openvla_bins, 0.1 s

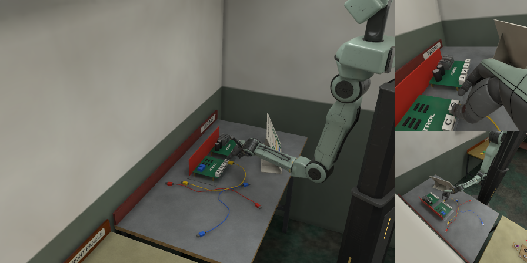R 182 131 2111, -55 53 64, 49 -42 77, 11, tips 20 35 149, 20 78 150, 8 52 90, -13 48 80. Base. Camera 1221, -1 -88 -48

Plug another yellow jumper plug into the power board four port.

128 123 125 128 128 128 34 128 126 128 128 129 128 128 128 128 128 128 128 128 128 128
